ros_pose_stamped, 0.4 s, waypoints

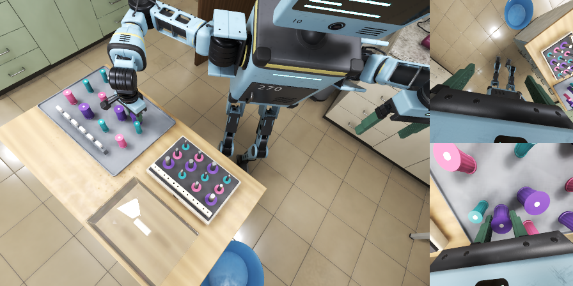R 199 -569 929, 1 -1 -100, -62 -79 0, 37. L 412 129 1285, 0 0 -100, 0 -100 0, 110. Base. Camera 695 -343 1692, -46 11 -88, -1 99 13
right_pose: {position: {x: 0.1987, y: -0.5686, z: 0.9290}, orientation: {x: 0.945, y: -0.326, z: 0.004, w: 0.002}}
right_gripper: {position: 0.0370}
left_pose: {position: {x: 0.4123, y: 0.1287, z: 1.2849}, orientation: {x: -1.000, y: 0.000, z: 0.000, w: 0.000}}
left_gripper: {position: 0.1100}
base: {forward: 0.0000, left: 0.0000, turn_left: 0.000}

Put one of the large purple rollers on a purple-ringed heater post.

right_pose: {position: {x: 0.1986, y: -0.5687, z: 0.9570}, orientation: {x: 0.945, y: -0.326, z: 0.004, w: 0.001}}
right_gripper: {position: 0.0262}
left_pose: {position: {x: 0.4121, y: 0.1285, z: 1.2846}, orientation: {x: -1.000, y: 0.000, z: 0.000, w: 0.000}}
